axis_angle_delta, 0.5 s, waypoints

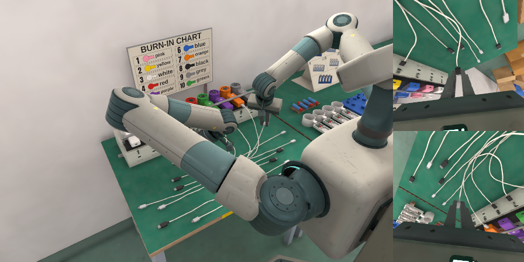R 536 -158 938, 22 -32 -92, 82 57 0, 12. L 525 275 934, 37 57 -73, -84 54 1, 16. Base. Camera -161 535 1657, 70 -35 -62, -49 -87 -5

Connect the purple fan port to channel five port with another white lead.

right position: 8.1 2.7 1.6; rotation: 0.00 -0.01 1.00 34.5; gripper: 0.0
left position: 9.1 -8.8 1.9; rotation: -0.02 0.00 -1.00 38.1; gripper: 0.0
base: 0.0 0.0 0.0
